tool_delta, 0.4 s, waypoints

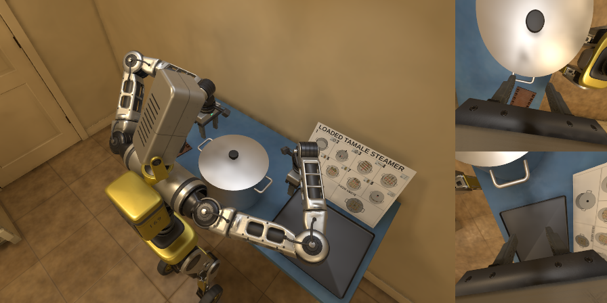R 240 854 532, 0 100 0, 66 0 75, 58. L -89 795 771, 1 100 0, -66 0 -75, 62. Base. Camera 1109, -1 77 64, 100 2 0

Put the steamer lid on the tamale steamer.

R500500500 L486501497500499500500 B500500500
